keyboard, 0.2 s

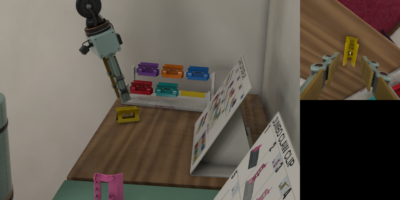R -94 496 1719, 32 94 12, -35 0 94, 52. Camera 1386, 0 29 96, 100 -1 0

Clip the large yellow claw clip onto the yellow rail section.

> d2 f5 w1
